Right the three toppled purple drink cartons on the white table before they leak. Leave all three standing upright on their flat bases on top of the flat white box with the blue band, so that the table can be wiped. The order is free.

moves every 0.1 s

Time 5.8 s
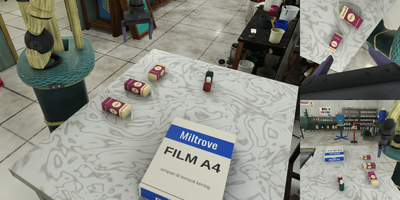C539 R483619505499600500404499474110e419518487

hold
R503501502500498500500
R507504504501495500500
R511506506503488501500
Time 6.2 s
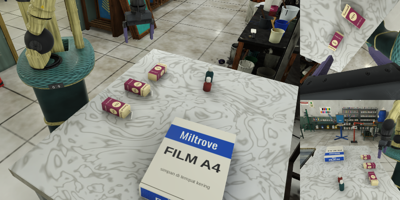C539 R485620506499600501405499468110e420519488

R513507507504480502500
R512509508504475502500
R512509508505473503478
R512510508505472503500
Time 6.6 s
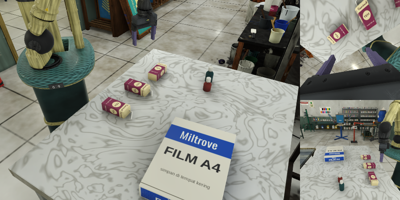C539 R490624510494600506423499436088e429523485

R512511507504472504500
R512512508504472504500
R513512509504472505500
R513513507503472505500
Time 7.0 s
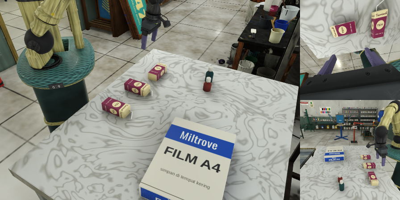C539 R496629513484598508457500410088e440531483

R512514507502472505500
R512514507501472505500
R512514506501472505500
R511515505500472506500
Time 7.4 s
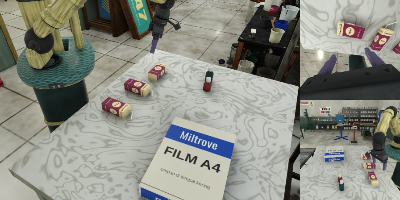C539 R501635516474597501498500400088e452542484

R511515504500472506500
R510515504499472506500
R510515503498472505500
R509515502498472505500
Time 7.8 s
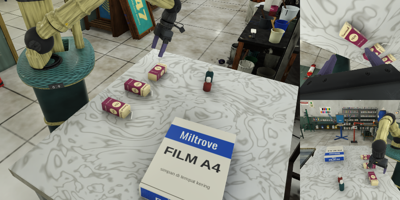C539 R506642517468594487539500408088e460554488

R509515502497472505500
R508515500497472504500
R507515499496472504500
R506514498496474504500
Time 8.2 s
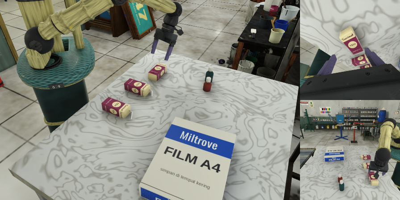C539 R509648517471590469573500432088e465563495

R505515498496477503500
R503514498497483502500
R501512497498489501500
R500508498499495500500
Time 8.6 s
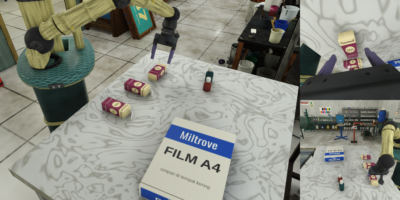C539 R510654516476588460586501450088e466567498

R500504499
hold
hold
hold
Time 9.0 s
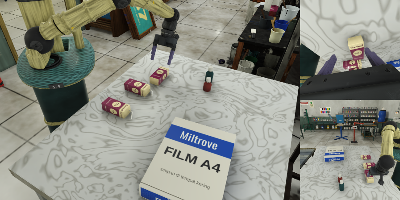C539 R510655516476588460586500450088e467567499

hold
hold
R501497496
R503494490
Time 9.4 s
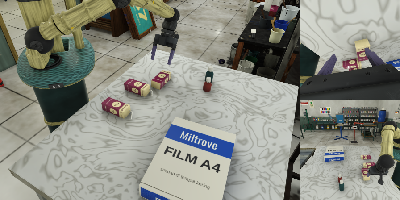C539 R511654515476588460586500450088e467567498

R507489482
R509486477
R507495477
R503507480
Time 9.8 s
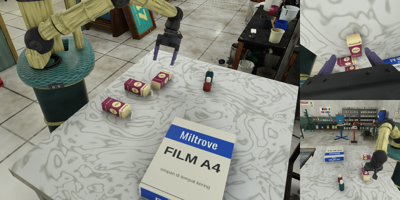C539 R513650507476588460586500450088e466565493

R500512487
R499510494
R499505498
hold
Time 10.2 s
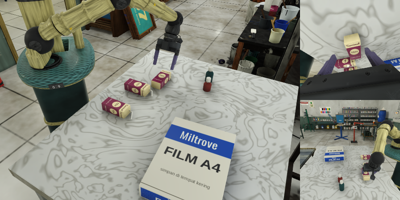C539 R513654503476588460586500450088e467566491

hold
R500504493
R501510487
R500519484500501500500
R498524486
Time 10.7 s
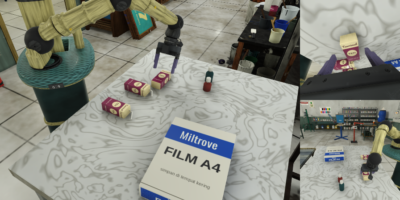C539 R513659498476588460586500449088e468567489

R497525489
R497521492
R498515495
R499509497500500500460
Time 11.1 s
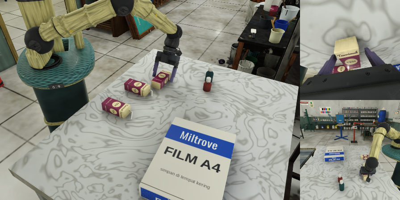C539 R512668495476588460586500449088e470571487

R499504499500500500460
R499502500500500499460
R499501500500500499460
R500501500500500500490
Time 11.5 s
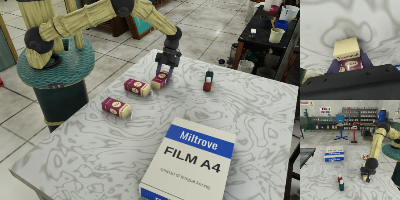C539 R512669494476588459586500449052e470571487

R500501500500500500490
R500501500500500500490
hold
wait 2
R500495500
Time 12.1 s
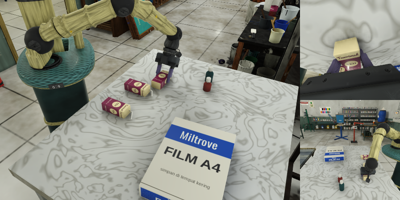C539 R512669494476588460586500449052e470571487

R500488499
R501474495500501499500
R502464490502502499500
R506459481506506496500e488474473
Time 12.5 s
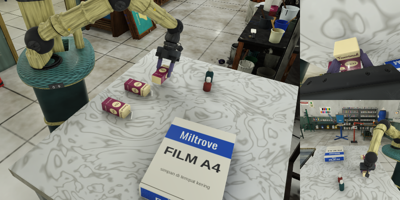C539 R513658491477590462585500447052e467565485

R510460473511511493500e484472462
R513464467514515489500e481472457
R515470464516516487500
R516475460515517485500
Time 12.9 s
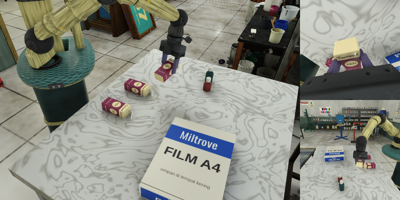C539 R518645479485597483573500432052e459554467

R518478456514517485500
R519481455513517484500
R520484453512516484500
R520486451510516483500
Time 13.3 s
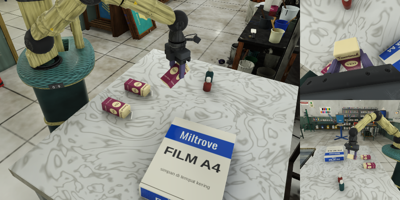C539 R527637457510599506551500414052e450549450

R521487449509516483500
R521489449508515483500
R521492449507515483500
R520493449506515482500
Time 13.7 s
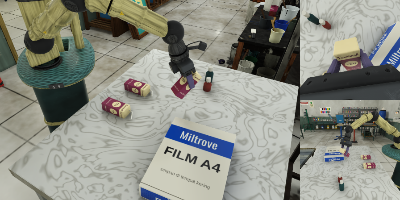C539 R537633436536592512530500405052e443549436

R520493448505515481500
R520495446503516481500
R521497446503517480500
R521498446502517479500
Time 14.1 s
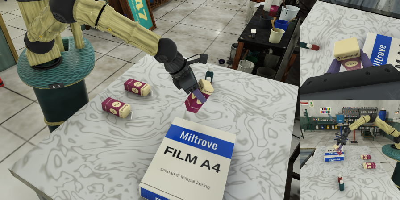C539 R546631413563577504507500400052e437554425

R519499446500517479500
R518500449498517479500
R517501456498517479500
R514503463498514483500
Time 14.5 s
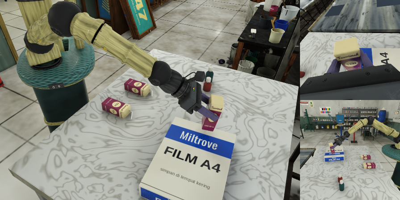C539 R552631393581558487485500401052e437561418

R511505469497510488500
R508504478498506493500
R505504488499502497500
hold
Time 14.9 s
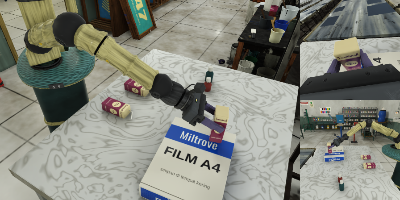C539 R556634383585547478475500403052e439568416

R500500500
hold
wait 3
R500499502
hold
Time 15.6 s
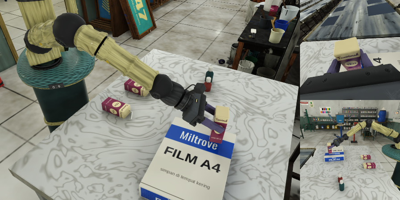C539 R556634383585547478475500403052e439569416

hold
hold
R499503501
R499508501
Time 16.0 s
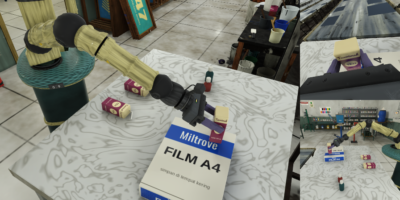C539 R556635383585547478475500403052e439569416

R500512501
R500512500
R500509500
R499505500
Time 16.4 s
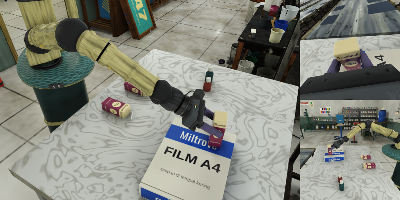C539 R556640383585547478475500403052e440572415

R499502501
R500501501500500500536
R499500501
hold
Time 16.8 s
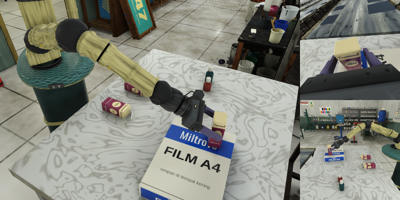C539 R556640383585547478475500403088e440573415

hold
R499500500
hold
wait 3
R494495502
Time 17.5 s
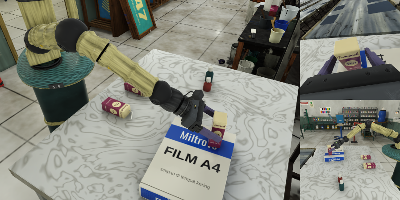C539 R556640383585547478475500403088e440572414

R486491504
R473487509501501503500
R463487514502502508500
R460491518504503515500
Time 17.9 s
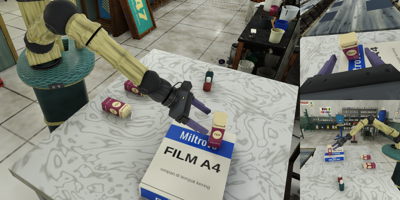C539 R543635388581554477473500404088e434560417

R460497520507503522500
R460502522509504526500
R457504523509505527500
R453505527509505527500
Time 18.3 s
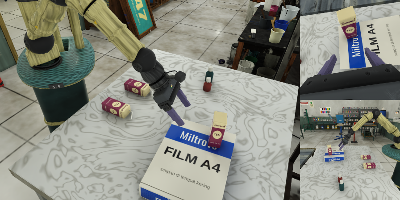C539 R525636397555582481467500406088e434544433

R451507530509504526500
R450510531509504525500
R450511532510504525500
R451511533510504524500
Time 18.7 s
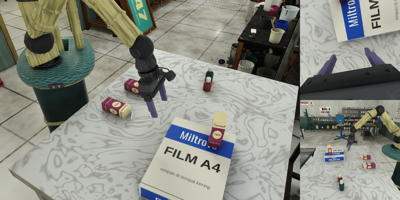C539 R504640410521597492461501408088e434537443

R451512533510504523500
R451513533510504523500
R451514533511504523500
R452516533512504524500
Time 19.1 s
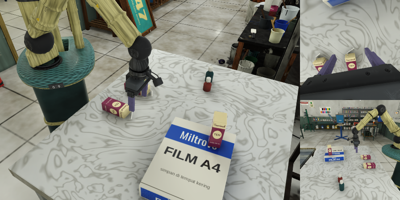C539 R483646424489599506456501410088e435536447

R455517532512504524500
R461517528511504522500
R468516523510503519500
R478514516507502512500
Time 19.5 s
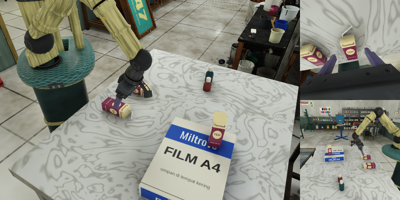C539 R468653435462590521451500413088e441541445

R488511509504501506500
R495506504
hold
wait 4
R500500499
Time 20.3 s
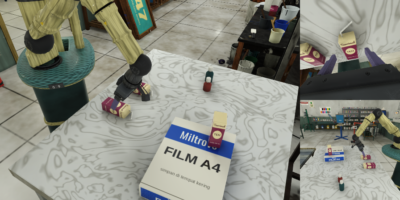C539 R466655436459588524450500413088e442544444

hold
hold
hold
R498505502
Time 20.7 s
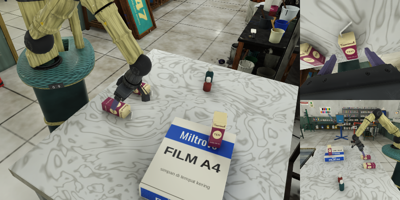C539 R466655436459588524450500413088e442544444

R496512503
R495519504
R494522504500500501500
R494521503
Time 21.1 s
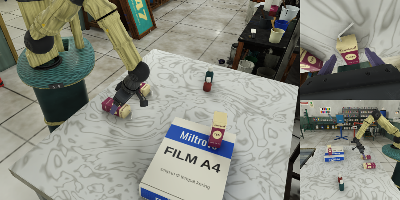C539 R463663438459588524450500413088e445547443

R495517503
R496511502
R497507502500500500460
R498504501500500500460
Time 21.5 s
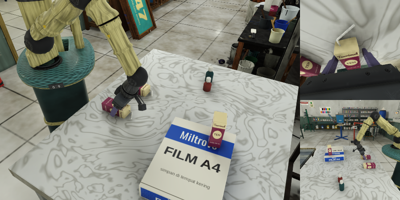C539 R462668438459588524450500413073e447550442

R499502500500500499460
R500501500500500499460
R500501500500500500490
R500501500500500500490
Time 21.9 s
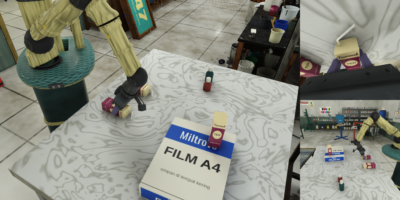C539 R462668439459588524450500413051e447550441

R500500500500500499490
hold
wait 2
R500495500
R501488499
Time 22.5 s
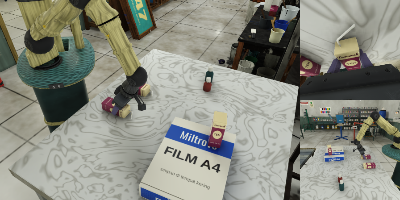C539 R462667438459588524450501413051e446550441

R503475497499500500500
R506465494498500499500
R514459486496500493500
R521458479493501487500
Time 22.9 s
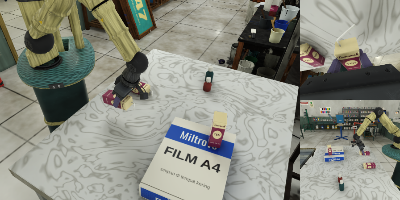C539 R467652434466592520450500413051e440541445

R527462472490502482500
R532467467487503479500
R536473463486502478500
R538477461487502478500
